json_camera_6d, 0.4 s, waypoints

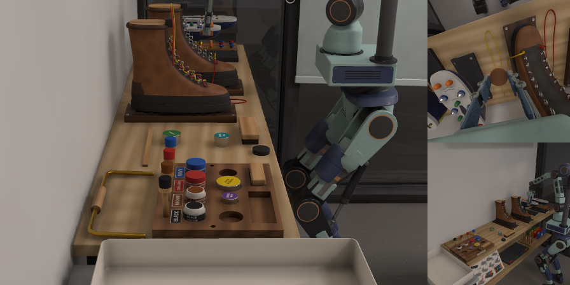R -24 -407 2379, -13 92 36, 1 37 -93, 46. Base. Camera 687, 1 -93 -37
{"arm": {"position": [-0.024, -0.407, 2.379], "rotation": [0.992, 0.115, 0.055, 0.009, 0.368, -0.930], "gripper": 0.046}, "base": [0.000, 0.000, 0.000]}

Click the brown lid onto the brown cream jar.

{"arm": {"position": [0.040, -0.350, 2.238], "rotation": [0.993, 0.105, 0.052, 0.010, 0.366, -0.930], "gripper": 0.035}, "base": [0.000, 0.001, 0.000]}
